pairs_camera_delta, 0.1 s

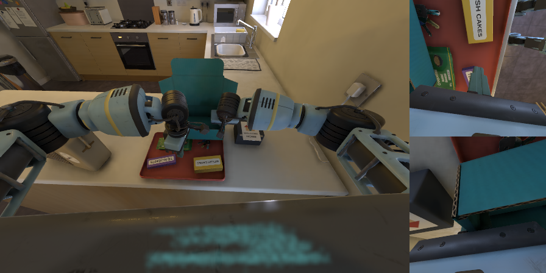R 84 -59 664, 2 20 98, -100 -4 3, 9. L -92 65 515, -6 68 73, -21 71 -67, 0. Base. Head -3 49. Camera 525, 0 -66 -75

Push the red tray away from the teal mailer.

R: position x=+0 y=+0 z=+0 rotation rx=+0.1 ry=-0.1 rz=+0.1 grip=-1 | L: position x=+10 y=+28 z=+2 rotation rx=-3.0 ry=-4.7 rz=-8.5 grip=+3 | base forward=+0 left=+0 turn_left=+0.0
